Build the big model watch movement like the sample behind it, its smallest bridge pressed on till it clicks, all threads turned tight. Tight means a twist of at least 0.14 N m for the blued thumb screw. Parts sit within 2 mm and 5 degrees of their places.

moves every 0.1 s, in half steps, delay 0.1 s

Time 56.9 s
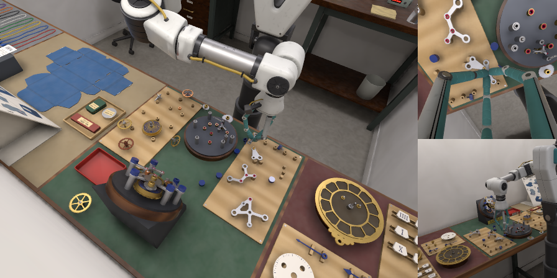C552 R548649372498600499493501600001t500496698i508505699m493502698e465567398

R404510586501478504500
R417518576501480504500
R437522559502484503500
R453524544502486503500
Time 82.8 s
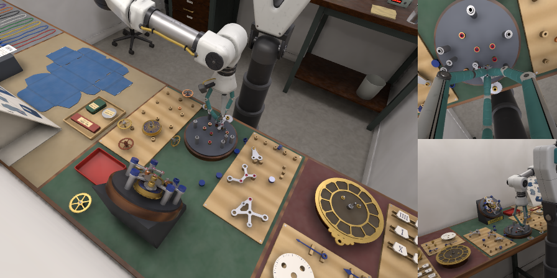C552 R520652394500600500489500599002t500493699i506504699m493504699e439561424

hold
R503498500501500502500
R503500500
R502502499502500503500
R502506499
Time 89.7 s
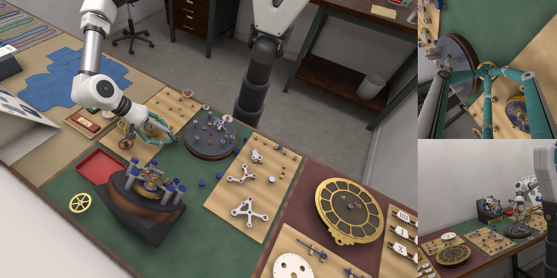C552 R480664375563577508430552549002t500492699i507504699m494504699e431573452

hold
R502490503501500502500i492495497e496488498
R504476505502502506500t500507498
R512456509504506512500m509493496
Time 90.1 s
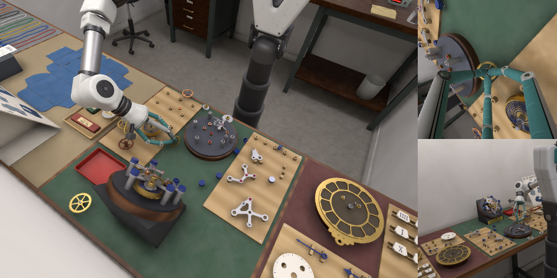C552 R480664376563577508430552549002t500492699i507504699m494504700e431572452

R527436515507514522500i491495497
R545420523510520533500
R563410533510528543500
R582414541511532547500t500508498i491495496m510493496
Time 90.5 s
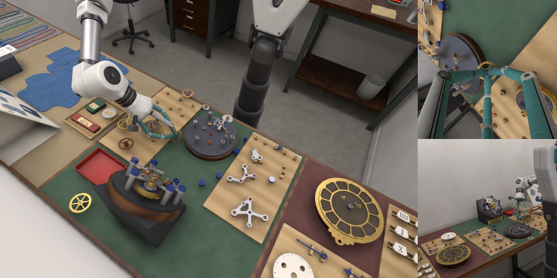C552 R482656377555583507428543554002t500492699i506504699m494504700e428565455

R595428548509536548500
R607454554508538550500t500508497
R612482558505538549500
R611508556504538548500
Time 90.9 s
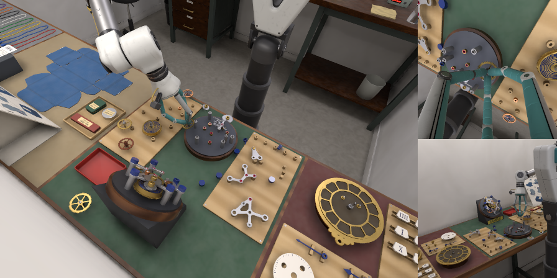C552 R494645384533594504431522569002t500492700i506504699m494504700e425555454

R602526551500536543500
R584532541498532537500
R567532535498526530500
R547524525497520522500e533518434
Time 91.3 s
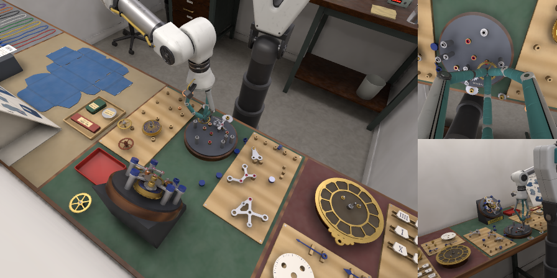C552 R509648391510600501441505581002t500492699i506504699m494504700e430555438

R528514514
hold
hold
R503498500500500500500
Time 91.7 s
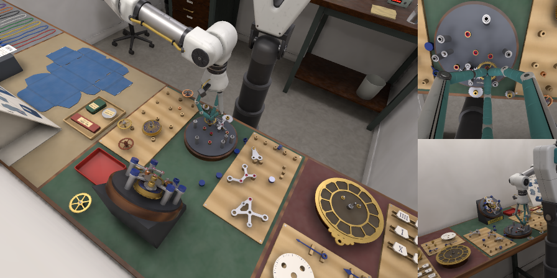C552 R514652394500600499448501586002t500492699i506504699m494504700e435558429

hold
R503498500
R503500500502500499500
R501500502502500496500
R501502502504500495500
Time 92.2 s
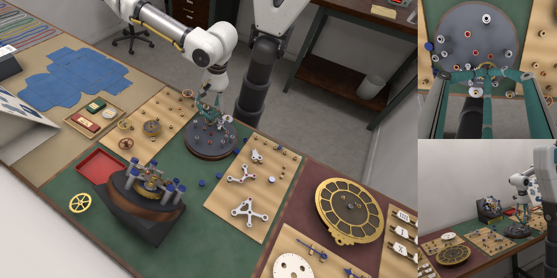C552 R514652394500600499448501586002t500492699i506504699m494504700e435558429

R501504502
R503506500
R504506502
R504506502
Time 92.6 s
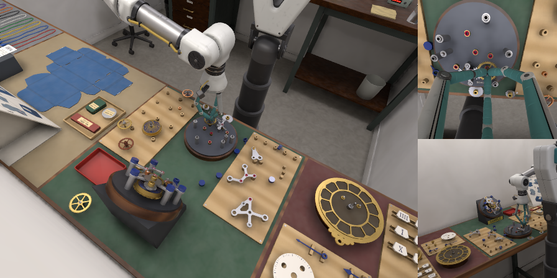C552 R513653394503600501448501586002t500492699i506504699m494504700e434558431

R504506502
R503506500
R503506500
R503506500
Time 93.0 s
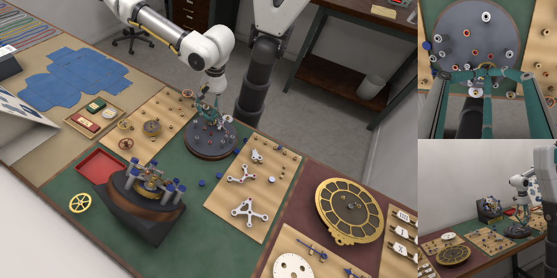C552 R514654394503600501448501586002t500492699i506504699m494504700e434559431

R503506500
R503504500
R503502500
hold
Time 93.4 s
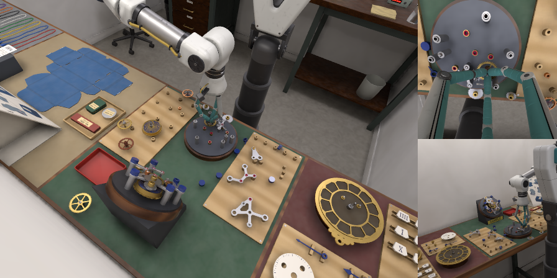C552 R514655394503600501448501586002t500492699i506504699m494504700e435560431

hold
Rt500504499i495497498m505496498
Rt500500501i500500501m500500501
Rt500499500i501501500m499501500
Rt500499500i501501500m499501500
Rt500498499i502501499m498501499
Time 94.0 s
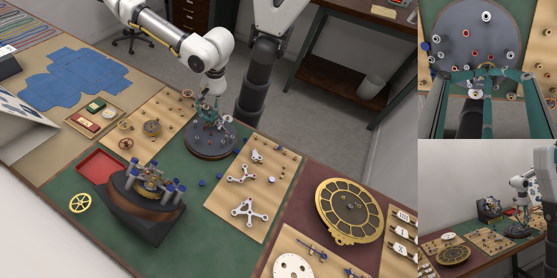C552 R514655394503600501448501586005t500491700i507505699m492505700e435560431

Rt500497500i502501500
Rt500496500i503502500m496502500
hold
Ri502501500m498501500
hold
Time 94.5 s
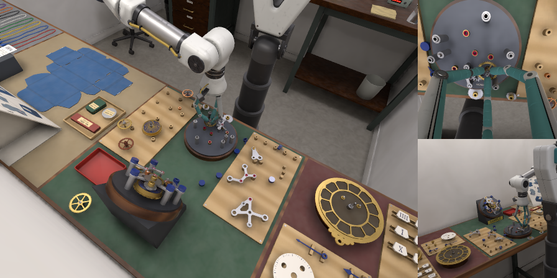C552 R514655394503600501448501586014t500486700i511507699m489507700e435560431

R498490501i501500500
R487476500
R466464498t500498500i502501500m498501500
R439458496
R410464494500500503500
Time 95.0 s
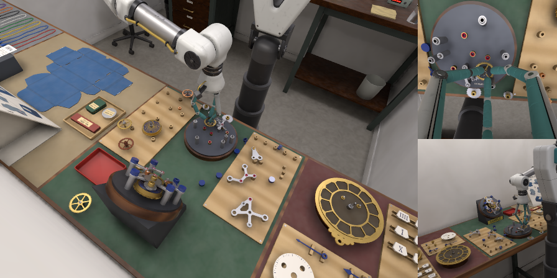C552 R511652394503600501448501586016t500485700i512507699m488508700e433558432

R387472494
R374484493e459462604
R366490492e465462605
R364496493
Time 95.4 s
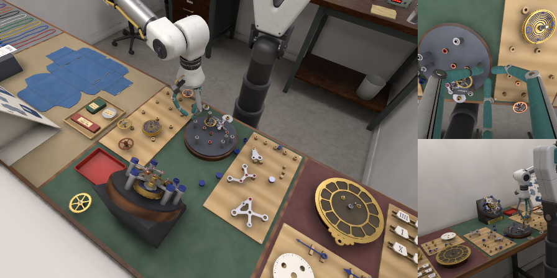C552 R493648393502600500448501586018t500485700i513508699m487508700e427552445

R363498492
R364502491500500503500
R364506491
R364510491
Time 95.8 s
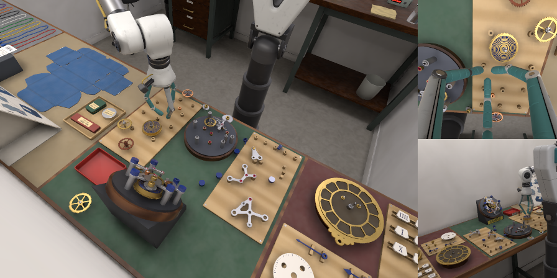C552 R471648392502600501448500585018t500485700i513508699m487508700e423548460

R364514491
R371518493
R380518494500500503500
R398516495
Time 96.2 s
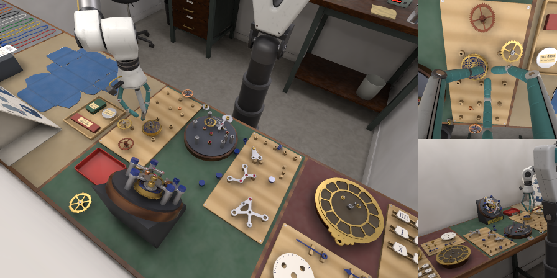C552 R450651390501600501448500585018t500485700i513508699m487508700e423547468

R418512495e499498516
R445506497e499494508
R469502499
hold
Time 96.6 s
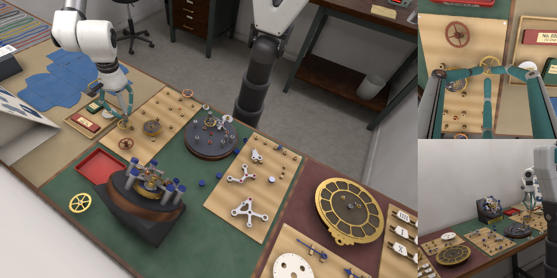C552 R437653390501600501448500585018t500485700i513508699m487508700e422547471

R497498500498500501500
hold
hold
hold
R504506502
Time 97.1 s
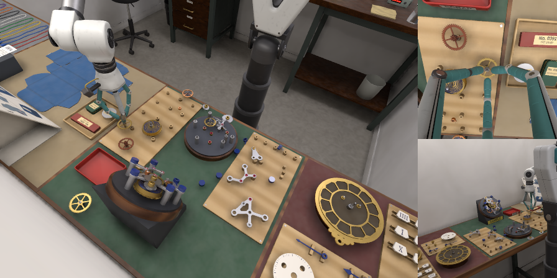C552 R435653390500600500448500585018t500485700i513508699m487508700e422546471

R504516502
R504524502
R503528500
R503524500
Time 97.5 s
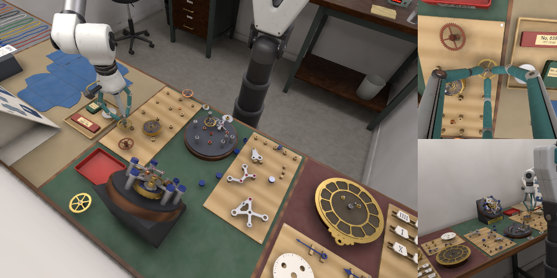C552 R436656390500600500448500585018t500485700i513508699m487508700e422547470

R503520500t500503500i498499500m502498500
R503514500t500504499i496497499m505496498
R504510502t500502500i499499500m502499500
hold
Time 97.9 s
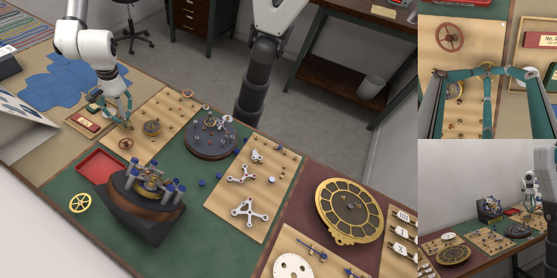C552 R435660390500600500448500585011t500488699i511506699m490506699e423549469

hold
hold
Rt500505500i497498500m504497500
hold
Rt500505500i496498500m504497500
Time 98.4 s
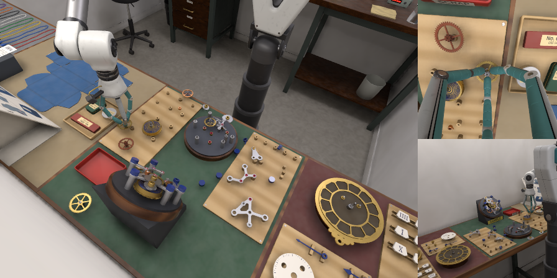C552 R436660390500600500448500585011t500488700i511506699m490506699e423549469

Rt500500499i496498500m499500500
Rt500503499i497499499m504497499
R501500502t500507497i493496497m509494496
Rt500510497i491495496m512493495
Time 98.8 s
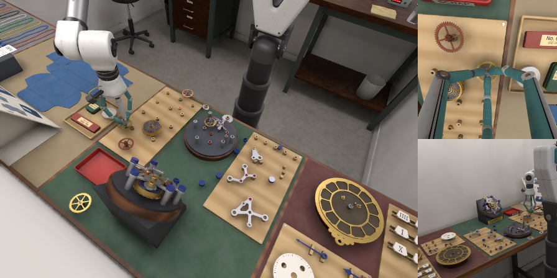C552 R436660390500600500448500585007t500490699i508505700m491505700e423549469

hold
hold
Ri491494496
hold
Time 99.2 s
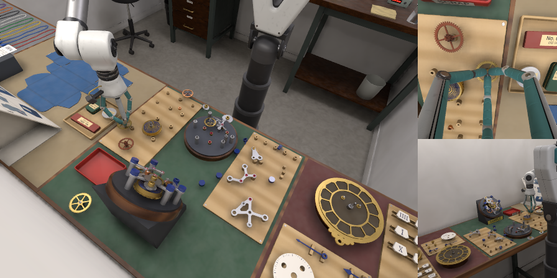C552 R436660390500600500448500585004t500492699i508505699m493505699e423549469

hold
R510484500
R520470500
R543454500500496500500
R567444502500494500500t500505498i492497497m508495497
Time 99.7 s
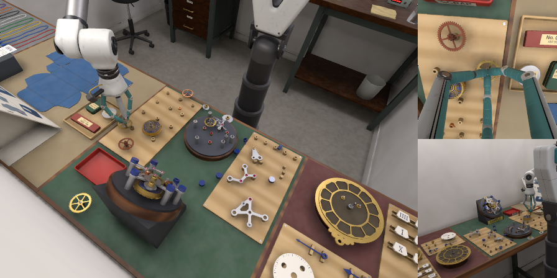C552 R437658390500600500448500585000t500495698i507503698m495503698e423549470

R594436501500492500500
R613430499500490500500
R628430500500490500500
R638436500500490500500e503482455
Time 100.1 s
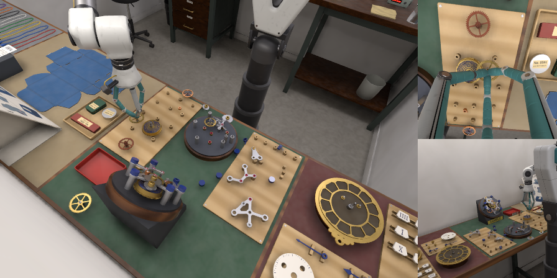C552 R451648389500600500444500583000t500495698i506504698m494503699e422546469

R644448501501488502500
R650462501503488500500
R652476502502488499500
R652490502502488499500
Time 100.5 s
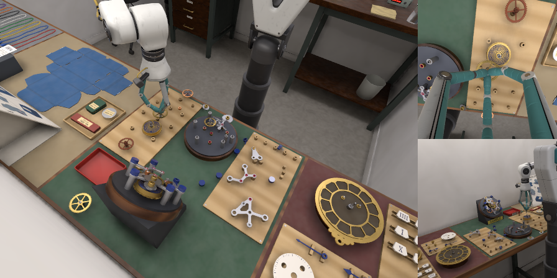C552 R473641389499600500439500580000t500495698i506504698m494503699e423544460

R651504503502488499500i491496496m509496496
R645518502502490499500
R627536501499490498500e538534405
R604550501499492498500
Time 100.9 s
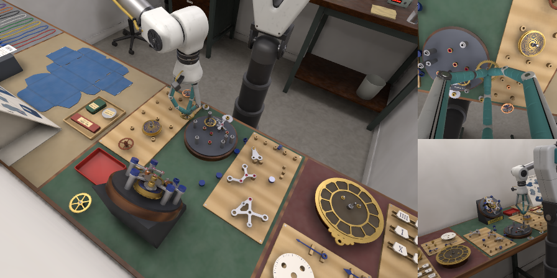C552 R496642389500600501435499576000t500495698i506503698m495504699e427547443

R577554502499492498500
R555548503
R532532503
hold
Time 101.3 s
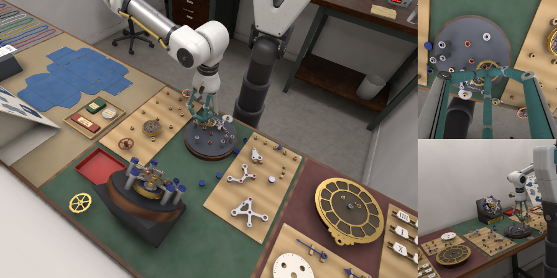C552 R508650389500600500432500573000t500494698i506503698m495504698e433553431

hold
hold
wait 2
R504500499502500499500
R506500498503500498500
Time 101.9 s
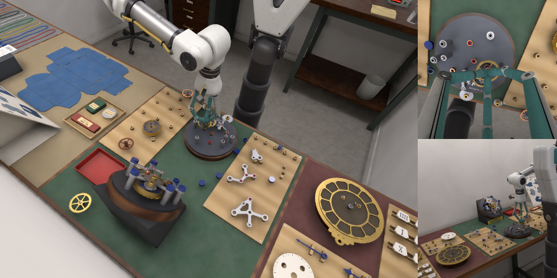C552 R509651389501600500432500573000t500494698i506503698m495504698e434555430

R506502498
R504504499
R503506500
R503506500
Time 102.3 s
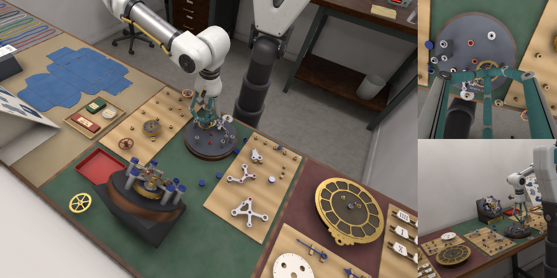C552 R509652389502600501432500573000t500494698i506503698m495504698e434555430

R503506500
R503506500
R503508500
Rt500504499i491497497
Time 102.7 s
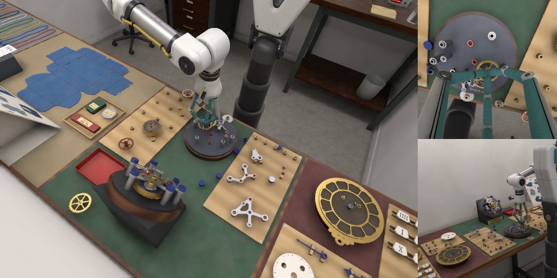C552 R509653389502600502432500573000t500494698i506503698m495504698e434556430

R503504500
hold
hold
Rt500503499i493498498m507497498
Rt500501499i498499499m502499499
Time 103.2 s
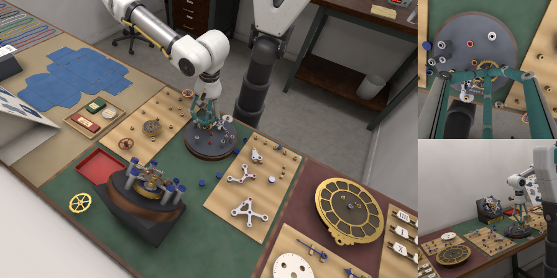C552 R509654389502600502432500573000t500494699i506504698m495503698e434556430

Rt500499500i501500500m499500500
Rt500498500i501501500m499501500
Rt500498500i501501500m499501500
Rt500497500i502501500m498501500
Rt500496500i503502500m497502500
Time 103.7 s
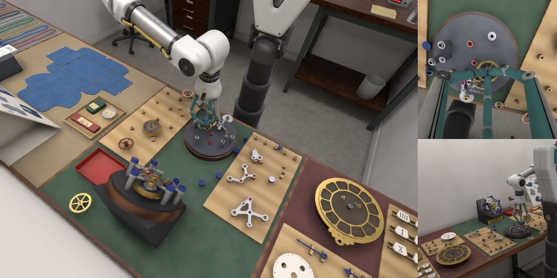C552 R509654389502600502432500573004t500492698i508505698m493505699e434556430

hold
Rt500497500m497501500
Rt500498501i501501501
R501496502t500498501i501501501m498501501
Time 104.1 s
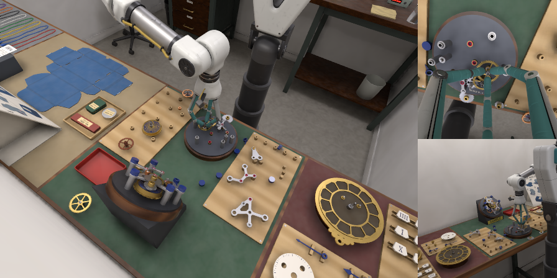C552 R509654389502600502432500573013t500487699i511507699m489506699e434557430

R490486500
R473474501t500499500i501500500
R442468499t500499500i501500500m499500500
R414470500498500501500
R388476498
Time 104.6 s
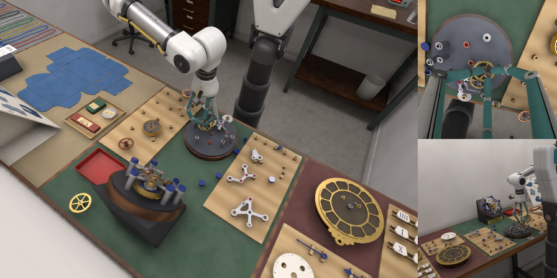C552 R505652389502600502432500573016t500486699i512507699m488507700e432554433

R372484497e461466600
R364490496500500503500e465468600
R362498497e472474595
R368504498498500504500e478482587
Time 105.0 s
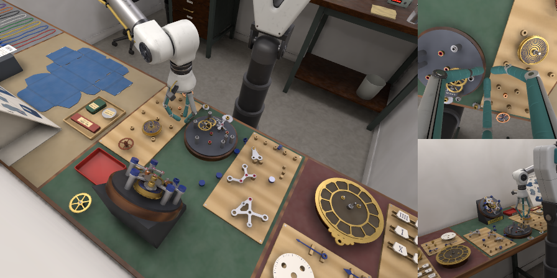C552 R486649388501600501432500573016t500485699i512507699m487507700e426549447

R380508498e484490575
R400510498e489494559
R426510499e493496540
R454506500
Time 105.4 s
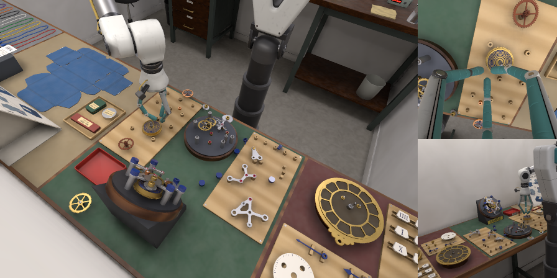C552 R466650388500600500432500573017t500485699i512507699m487507700e423547459

hold
hold
hold
hold
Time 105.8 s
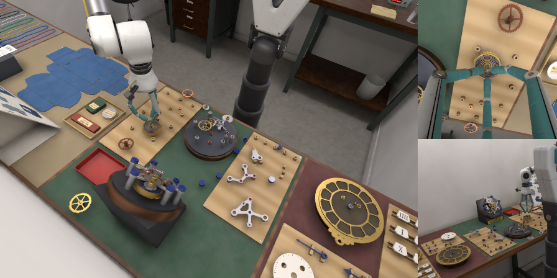C552 R460651388500600500432500573017t500485699i512507699m487507700e423546462

R501506502
R501514502
R501524502
R503526500
R503526500
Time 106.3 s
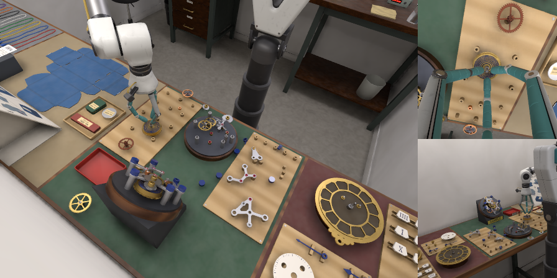C552 R460653388500600500432500573017t500485699i512507699m487507700e423547461

R503522500t500502500i498499500m502499500
R503516500t500504499i495497498m506497498
Rt500502500i499499500m502499500
R503504500t500503499i496498499m504498499
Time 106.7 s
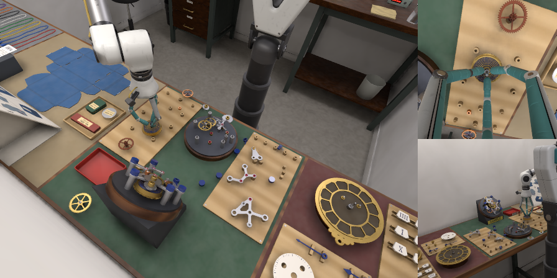C552 R460657388500600500432500573012t500487699i511506699m489506699e423549460

Rt500499501i502501501m498501501
Rt500501501i499500501m501499501
Rt500503501i497499501m503498501
Rt500505500i496498500
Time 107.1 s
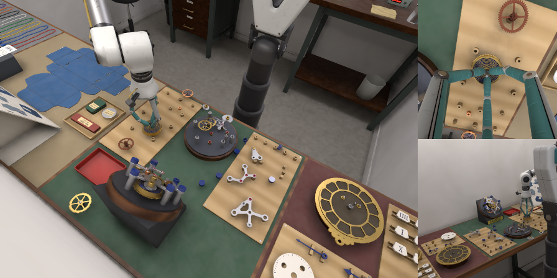C552 R460658388500600500432500573010t500488700i510506699m490505699e424549460

Rt500506500i495497500m505497500
Rt500503499i498498499m503498499
Rt500506497i493495497m509495496
Rt500510495i487492494m514492493
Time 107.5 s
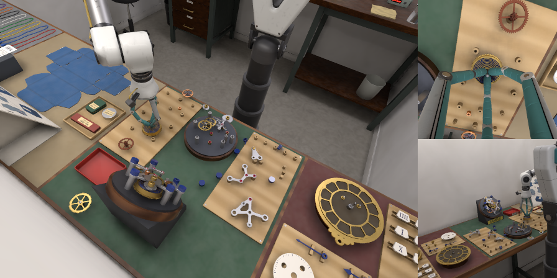C552 R460658388500600500432500573004t500492701i507505700m493504701e423549460

Rt500512495i485492493m515491493
Rt500511496
hold
hold
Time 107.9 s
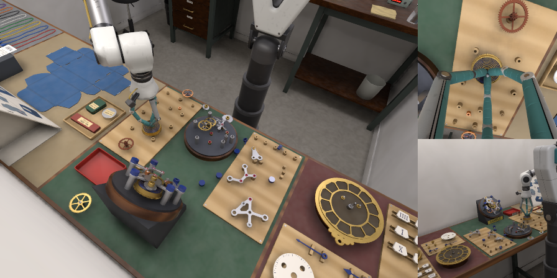C552 R460658388500600500432500573002t500493699i506504699m494504700e424549460

hold
hold
R503494500
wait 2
R508482501
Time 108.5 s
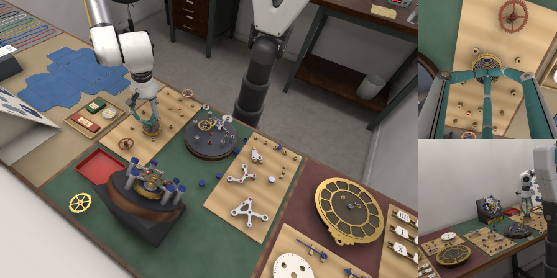C552 R460658388500600500432500573002t500493699i506504699m494504700e423549460

R519466498
R537450492
R559438485
R584430478500502500500
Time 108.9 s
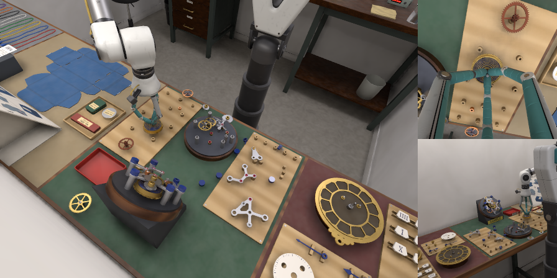C552 R463653387500600500432500573002t500493699i506504699m494504700e423548460

R602424472
R620428469e518482418
R631438467500502500500e526482402
R640456466
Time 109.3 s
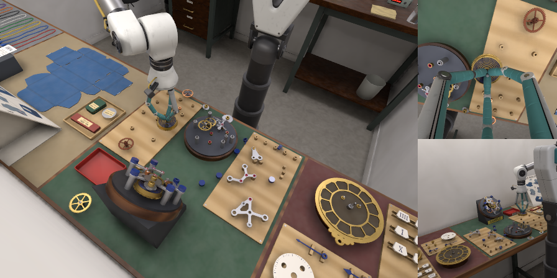C552 R478642383500600500432500574002t500493699i506504699m494504700e425546451

R644474465
R643490463500502500500
R637504465
R617526471
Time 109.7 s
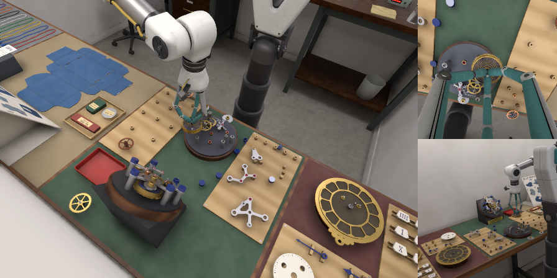C552 R500639377500600500433500574002t500493699i506504699m494504700e431545432

R587546479499502498500
R553556490
R525554496499502498500
R510538500
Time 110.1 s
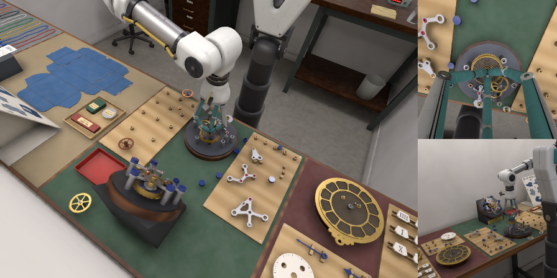C552 R513646373500600500434500575002t500493699i506504699m494504700e440551419

hold
hold
hold
hold
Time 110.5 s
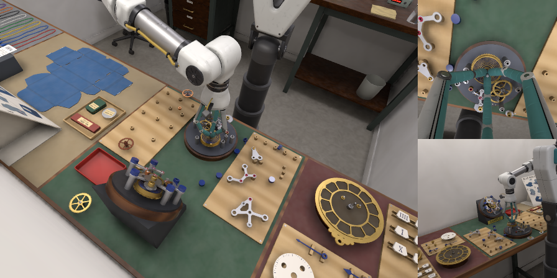C552 R513649373500600500434500575002t500493699i506504699m494504700e441554418

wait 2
R504498502501500502500
R506500501505500504500
R507502500506500505500
R506504498
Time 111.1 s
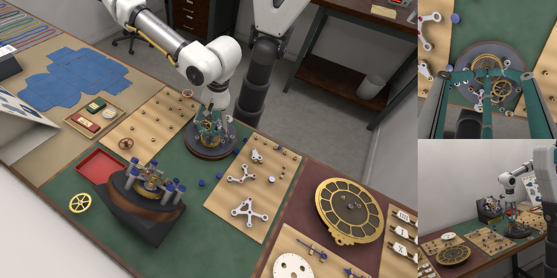C552 R514650373500600500434500575002t500493699i506504699m494504700e441554418

R504506499
R503506500
R501506502
R503504500
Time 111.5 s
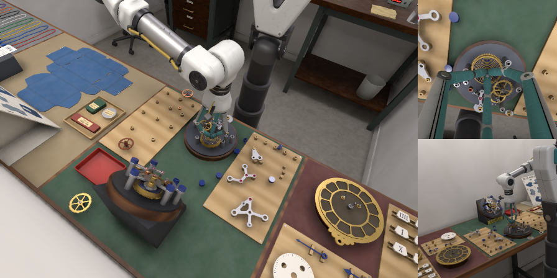C552 R514651373498600503434497575002t500493699i506504699m494504700e443555416

R503504500t500509497i485492493m515491493
R503504500
R503506500
R504506502
